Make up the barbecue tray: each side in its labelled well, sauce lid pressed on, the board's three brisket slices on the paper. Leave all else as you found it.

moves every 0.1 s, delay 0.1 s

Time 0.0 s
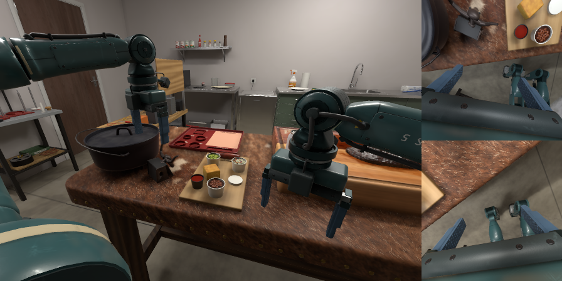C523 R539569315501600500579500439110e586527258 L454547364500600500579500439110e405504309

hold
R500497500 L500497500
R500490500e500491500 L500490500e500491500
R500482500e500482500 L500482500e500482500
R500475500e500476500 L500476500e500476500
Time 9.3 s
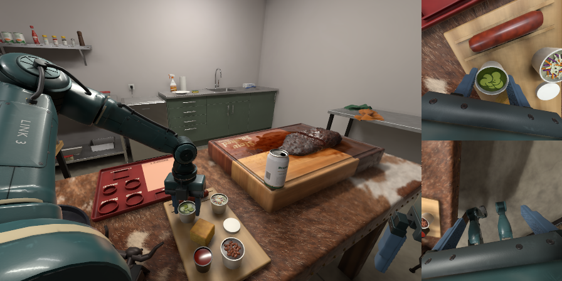C523 R572569282501600500579500439110e615531223 L478606353500600500599500486056e422508326

hold
L500489500
L499478501
L493464505
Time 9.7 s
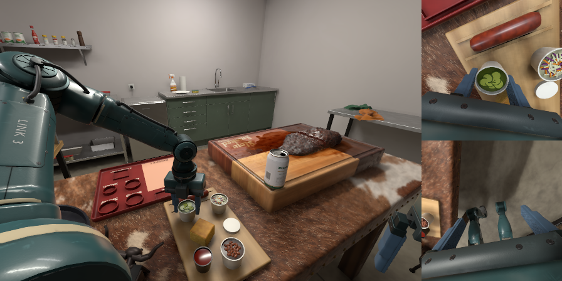C523 R572569282501600500579500439110e615531223 L478603353500600500599500486056e422508325

L485458510
L472468519e477500484
L460484527e477508488
L454496532e478514492
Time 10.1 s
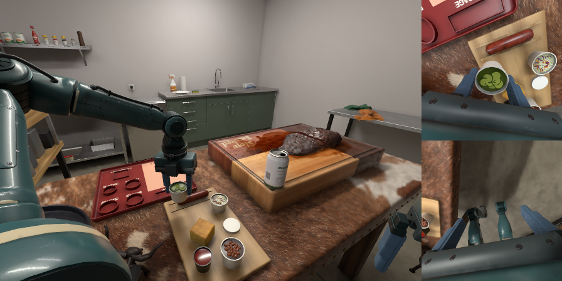C523 R572569282501600500579500439110e615531223 L470590359501600500599499486056e413507319

L453499533e481516495
L452500533e485515497
L452500533e488514498
L452501533e491515501
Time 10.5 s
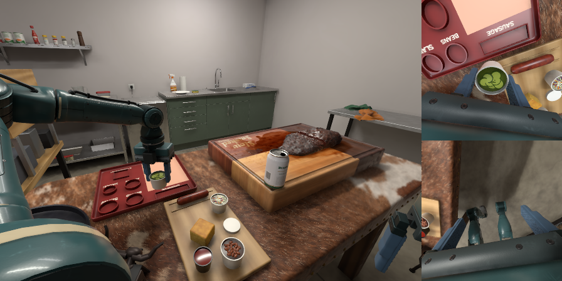C523 R572569282501600500579500439110e615531223 L451589372501600499599499486056e405513316

L453500534e495513503
L452500534e498514506
L453501533e502513509
L456507531e506513512
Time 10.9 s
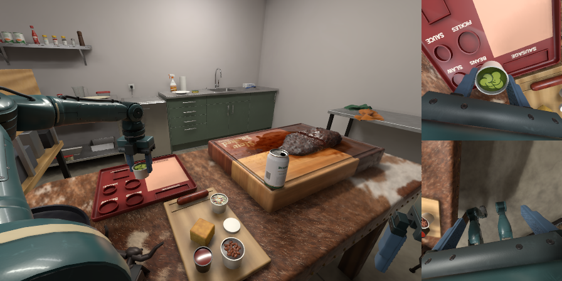C523 R572569282501600500579500439110e615531223 L431589386501600499599499486056e402519318

L461513529e509513513
L474519519e507513512
L488521510501500500500e503510506
L497514504
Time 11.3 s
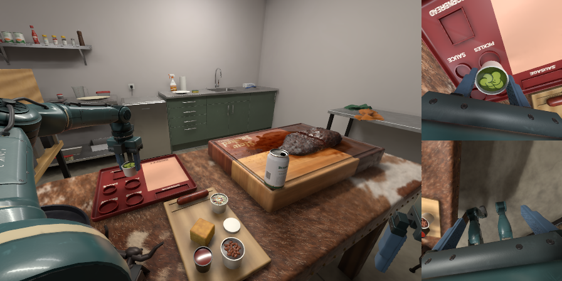C523 R572569282501600500579500439110e615531223 L417596396500600499599500487056e405526323

hold
L500500500
hold
L500502499
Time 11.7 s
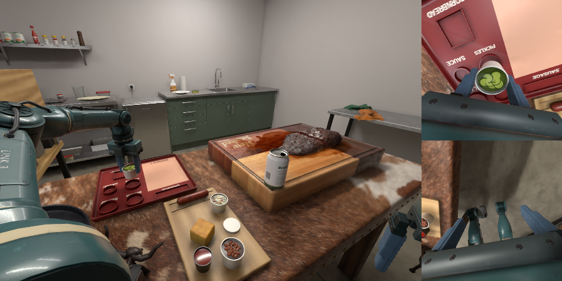C523 R572569282501600500579500439110e615531223 L417597396500600500599500487056e406526324

L500509499
L499516499
L498522499
L499523499
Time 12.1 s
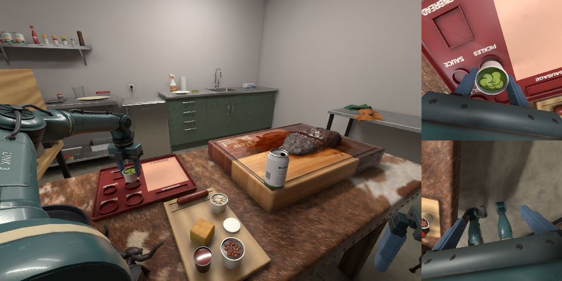C523 R572569282501600500579500439110e615531223 L417602396500600500599500487056e405528324

L500519500
L500514500
L500507500
L500502500500500500510
